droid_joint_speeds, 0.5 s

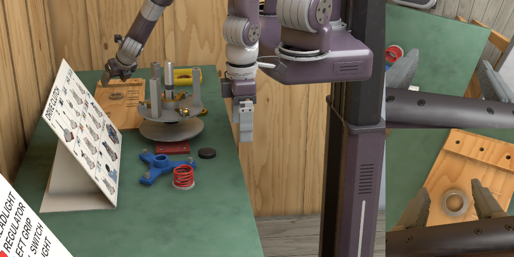R joints 24 66 48 34 -102 25 -49, 548 -505 75, 34 -60 -72, -87 -49 1, 66. L joints 40 11 27 136 0 6 -39, 230 329 250, 0 0 -100, 0 100 0, 94. Torso joints 836. Base. Camera 438 1624 856, -7 -90 -42, -100 9 -3

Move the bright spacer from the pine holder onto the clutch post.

[0.01, 0.17, -0.06, -0.10, -0.02, -0.02, 0.01, 0.30, 0.00, 0.00, 0.00, 0.00, 0.00, 0.00, 0.00, 0.00, 0.000, 0.000, 0.000, 0.000]
